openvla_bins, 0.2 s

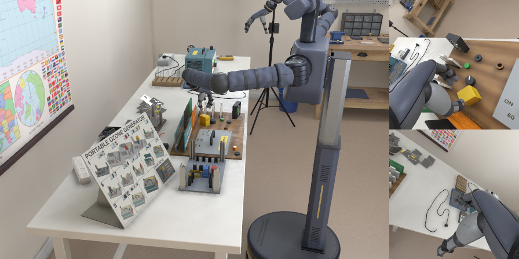R 362 -575 2343, 0 91 42, -95 -13 29, 96, tips 15 -12 123, 21 106 124, 4 106 125, -13 107 122, -28 104 102. L 55 -120 2145, 0 91 42, -70 30 -65, 40, tips 15 -20 124, 23 -75 125, 6 -75 125, -10 -40 66, -21 -39 60. Base. Camera 909, 0 -91 -42

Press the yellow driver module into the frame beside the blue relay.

128 128 128 128 128 128 255 128 128 128 128 128 128 128 128 128 128 128 128 128 128 128 128 129 128 128 127 129 114 128 128 128 128 128 128 128 128 128 128 128 128 128 128 128 128 128 128
